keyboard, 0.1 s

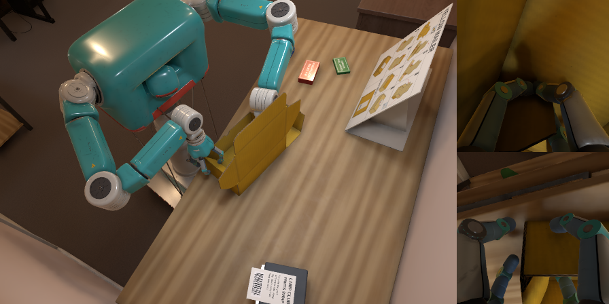R -173 898 545, 11 99 -9, 99 -11 4, 58, tips 0 -34 123, 33 0 122, 0 37 123, -33 0 122. L 40 923 619, 8 99 -8, -90 4 -44, 4, tips 0 7 123, 6 0 121, 0 -10 122, -7 0 123. Base. Camera 939, -10 83 54, 99 12 0

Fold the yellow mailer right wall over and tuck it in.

R> a2 f2 w1 x15 L> x4
